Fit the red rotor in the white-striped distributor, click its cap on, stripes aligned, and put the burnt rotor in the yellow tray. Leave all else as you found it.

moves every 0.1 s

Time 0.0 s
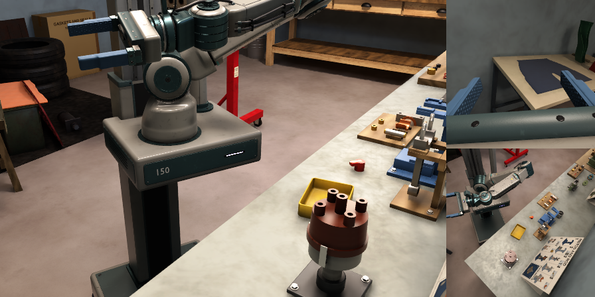C526 R434535423408506461461474588110e543524515

hold
R506502497501498500500
R516505491503495499500
R528508485505491498500
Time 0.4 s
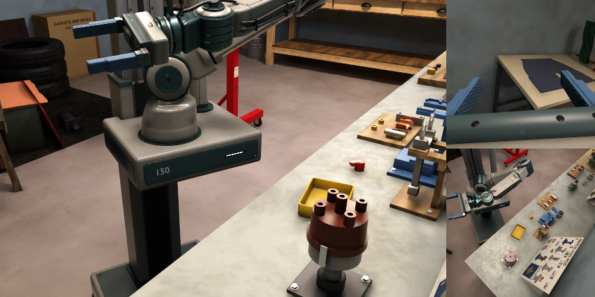C526 R439537421410508457457472585110e542523518

R537510481506486496500
R540510479507484496500
R538510480508483496500
R535510481509483496500
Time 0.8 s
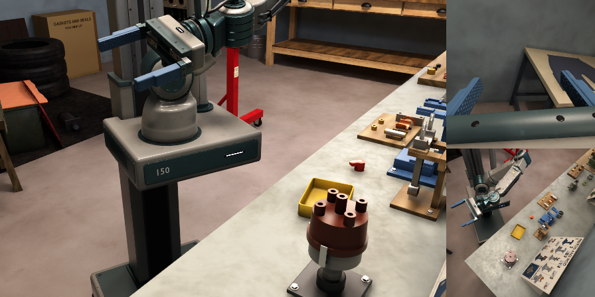C526 R454540414421517441439467572110e535515528

R534509483509482496500
R533509483508482496500e477477511
R531509484508483496500e476478507
R530508485508483496500e472475504
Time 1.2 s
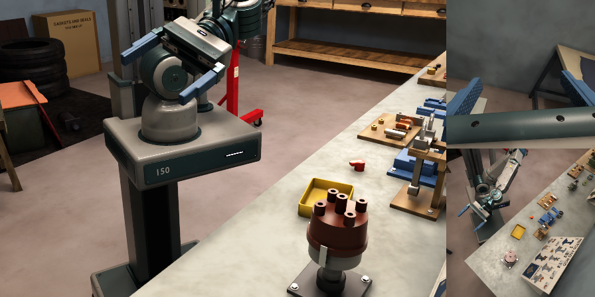C526 R470545406442531425420462547110e524504533

R530508486508483495500e469473501
R530508486508483495500
R530509487508483496500
R529509488508483496500
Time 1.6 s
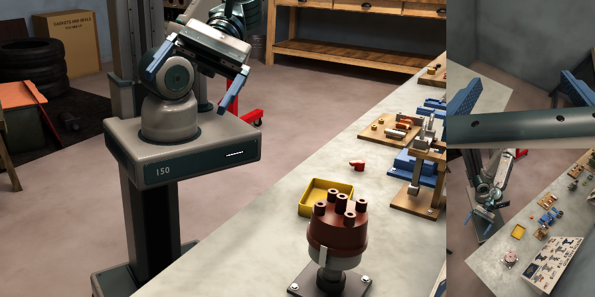C526 R481548401461542418410463524110e511493532

R529508488508483496500
R530508487509482496500
R530509488509482496500
R529509489508483495500
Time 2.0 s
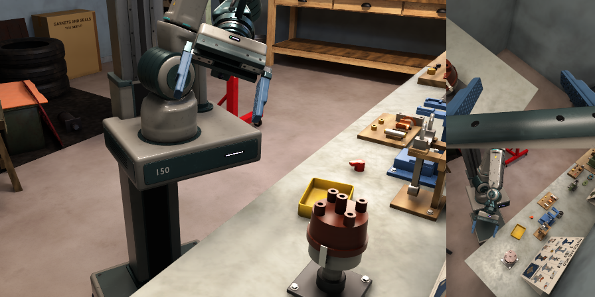C526 R495552395488555417406468493110e493482524

R530509489508483495500
R531509489508483496500
R529510489508483496500
R531509490508483496500
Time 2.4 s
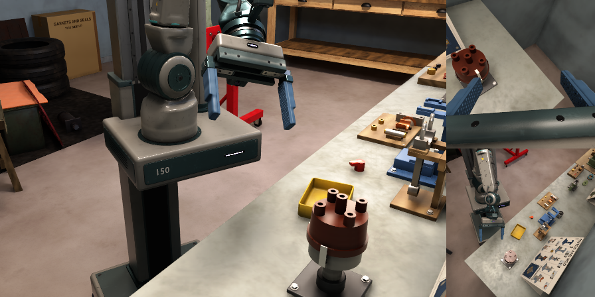C526 R506555391508564423408474469110e472476508

R532509490508482495500e431504438
R532510488508482495500e438513434
R534513489509483496500e449522433
R535514489509483496500
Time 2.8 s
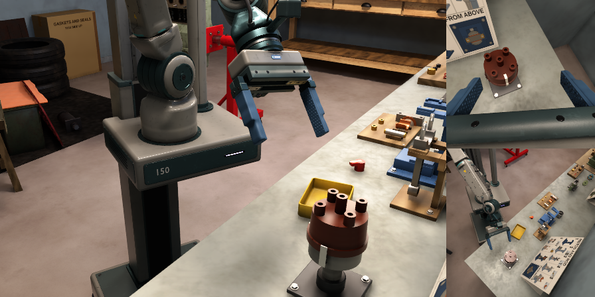C526 R520560387530571437418485445110e446480480

R536515488508483496500
R535517488507484496500
R533520489507486496500
R525519491505489497500
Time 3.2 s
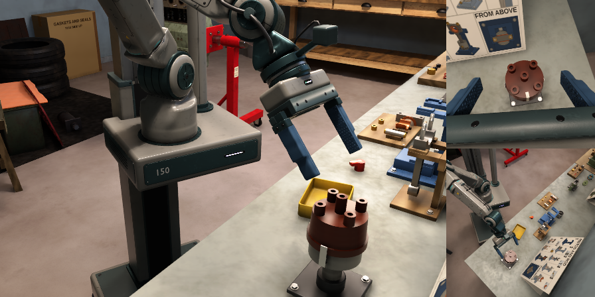C526 R536568381548576456434498425110e437496454

R515517495503493498500
R507510499501496499500
R502504500
hold
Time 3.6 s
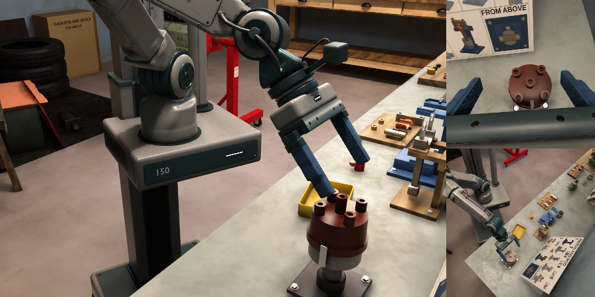C526 R539572380551576460438500421110e436503446

hold
R500501499
R498508496
R497516492501500499500
R498525491
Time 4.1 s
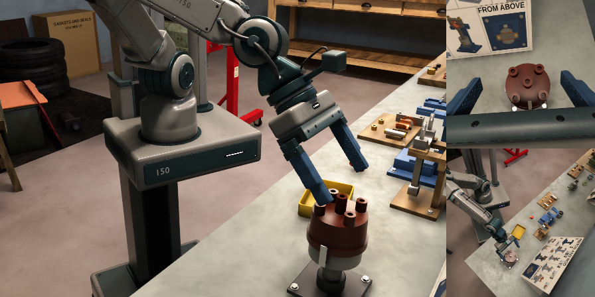C526 R538575379551576460438500421110e436504444

R500531491
R503527495
R502519497
R501512499
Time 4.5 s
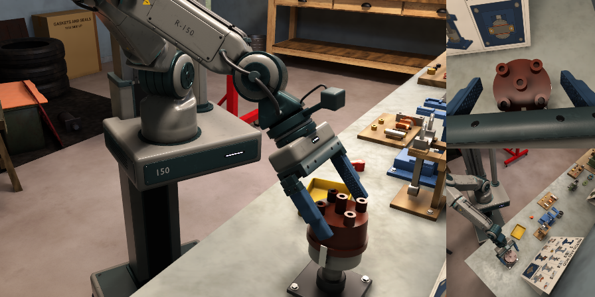C526 R539587376551576460438501421110e439508440

R501508499
R501505500
R500502500
R500501500
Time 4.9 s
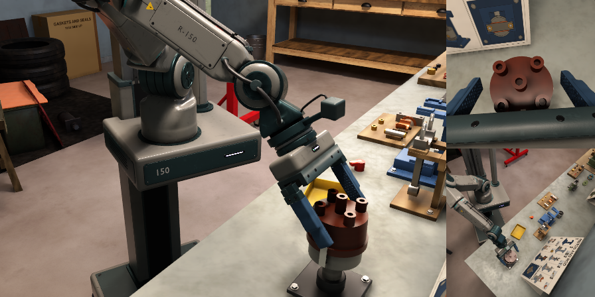C526 R539589376551576460438501421110e441508440

hold
R500500499500500500460
R499500500500500500460
R499500500500500500460
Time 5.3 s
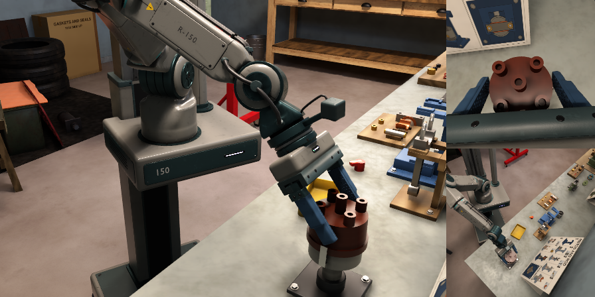C526 R539589375551576460438501421079e441508440

R500500500500500500481
hold
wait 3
R500497500
R500493500
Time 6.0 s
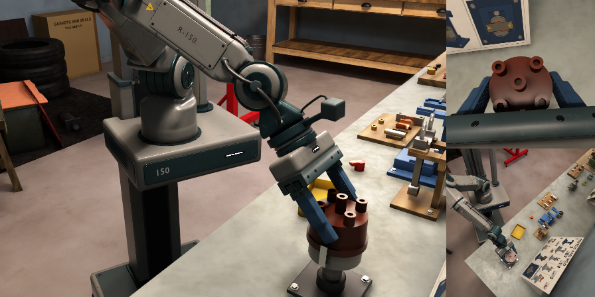C526 R539589375551576460438501421079e441508440

R500485500
R499481500
R498475500
R493471500500501500500
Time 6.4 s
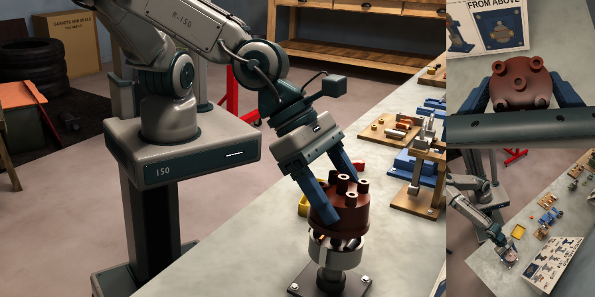C526 R538580375551576460438501422079e438507441

R478477500500502500500
R462489499500503500500
R452502499500504500500
R451513499500504499500
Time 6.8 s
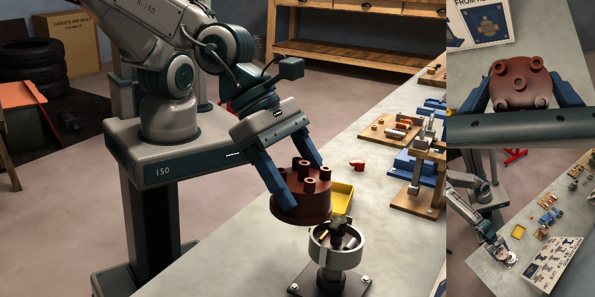C526 R524576375549576458435500424079e428504448

R454525500500505500500
R458534499501505500500
R467540500501505500500e495500503
R475544500500505500500e509496498
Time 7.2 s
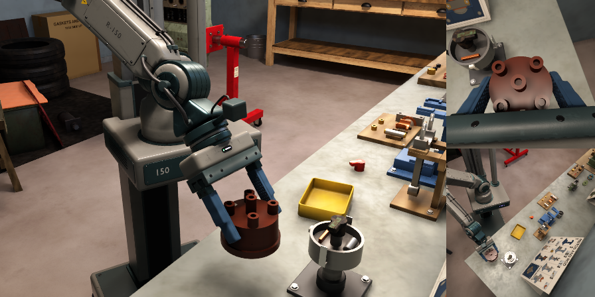C526 R505592375546576454429501430079e420505452

R485535500e519492497
R494524501500502500500e523491497
R497518500
R497519502501501501500e523494495
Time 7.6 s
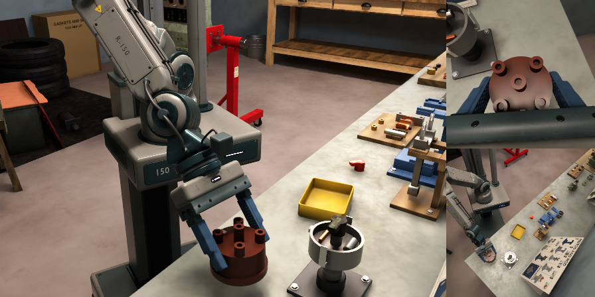C526 R503602374545576453427501432079e429501451

R498520503e482521486
R498516500500501500500e457539483
R496514496e463538485
R501513499e483524489
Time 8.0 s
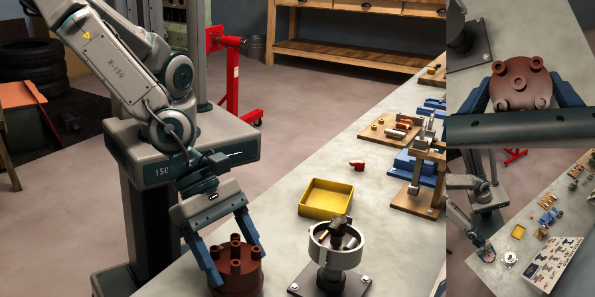C526 R502610374544576453426501433079e420513445

R502511501e492515493
R499507500e495509496
R499503500e497505498
R501501500e499502498
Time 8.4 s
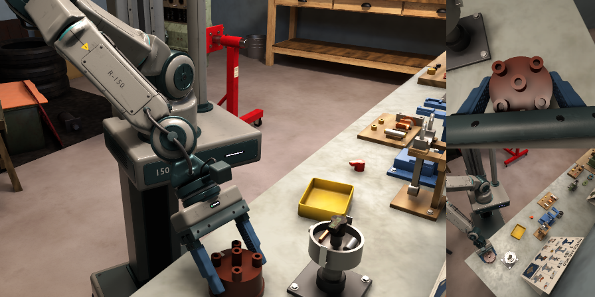C526 R502613374544576453426501433079e417517442

Re500501499
Re500500500
Re500500500
Re500500500
Re500500500
R500500500500500500526
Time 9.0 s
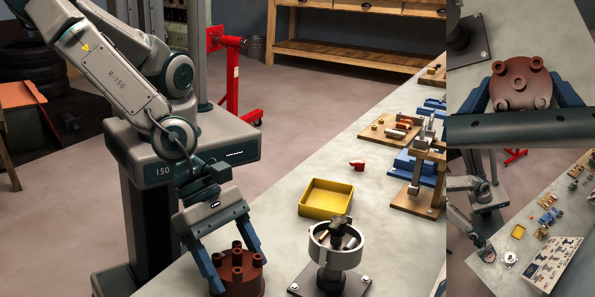C526 R502613374544576453426501433079e417518442

hold
hold
hold
hold
R500493500
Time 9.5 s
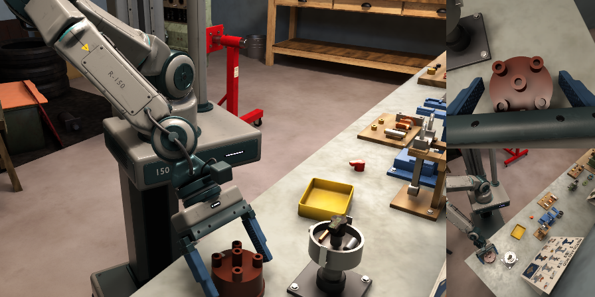C526 R502613374544576453426501433105e417518442

R500482500
R500470500e517468518
R500461500e504475521
R508458499500499500500e491492514
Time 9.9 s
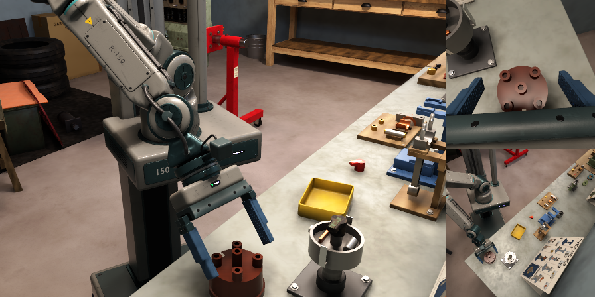C526 R502601374544576453426501433105e421507449

R519461500500496500500e490503504
R532466500500493500500e498507494
R539469500500492500500e505509487
R544471500500491500500e511510483
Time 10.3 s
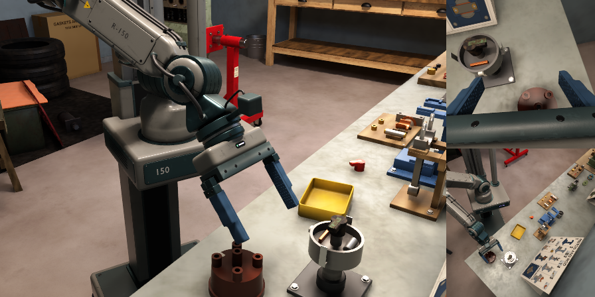C526 R511588375547576456431501428105e419509448

R545474500500491501470e517509481
R543479501500492501500e520508482
R538486501500494500500
R528495500500496500500
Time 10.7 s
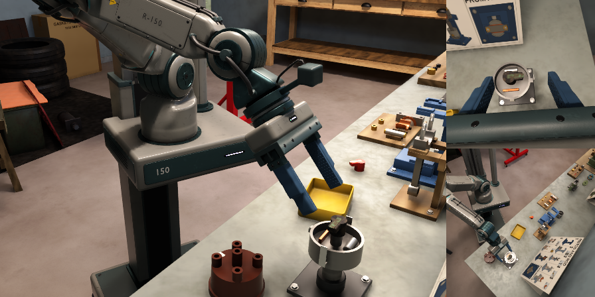C526 R530578375552577462440501420075e428513440

R517502500
R508504500
hold
hold
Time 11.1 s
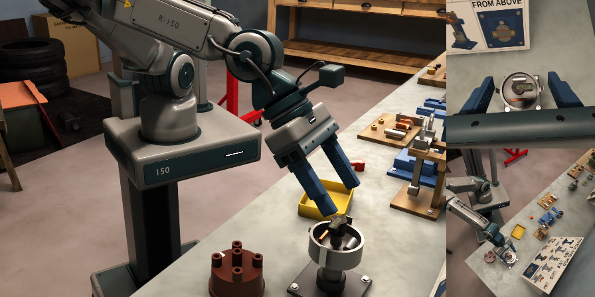C526 R537578375552577463442500418075e431513438

hold
R500510499500501500475
R501519499500502500500
R501522499500502500500
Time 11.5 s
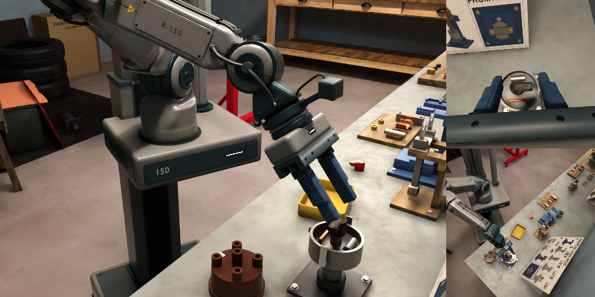C526 R537583375552577462441500419050e433513437

R500519500
R499514500499501500500
R500510500
R500506500500500500500
